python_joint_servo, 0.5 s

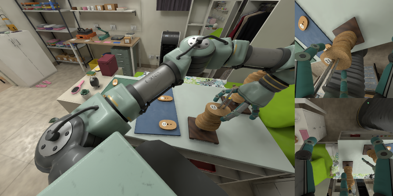R joints 143 43 -118 71 -119 148 54, 465 -369 431, 0 0 -100, 0 100 0, 142, tips 0 -82 147, 71 41 147, -71 41 147. L joints 105 -5 -98 60 -123 137 -47, 507 -17 201, -15 27 -95, 49 -81 -31, 139, tips 0 112 126, 52 -30 147, -53 -30 147. Torso joints 304. Base. Head 43 45. Camera 86 53 542, 51 48 -71, 68 -73 0
right.servo_j([2.501, 0.756, -2.054, 1.238, -2.072, 2.585, 0.950])
right.gripper.move(0.142)
right.move_thumb(0.000, -0.082, 0.147)
right.move_index(0.071, 0.041, 0.147)
right.move_middle(-0.071, 0.041, 0.147)
left.servo_j([1.840, -0.080, -1.714, 1.054, -2.150, 2.398, -0.823])
left.gripper.move(0.139)
left.move_thumb(0.000, 0.112, 0.126)
left.move_index(0.052, -0.030, 0.147)
left.move_middle(-0.053, -0.030, 0.147)
torso.move(0.304)
base.move(0.000, 0.000, 0.000)
head.move(0.751, 0.785)

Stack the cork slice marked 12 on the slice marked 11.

right.servo_j([2.501, 0.757, -2.054, 1.239, -2.072, 2.585, 0.951])
left.servo_j([1.945, -0.124, -1.767, 0.947, -2.099, 2.468, -0.952])
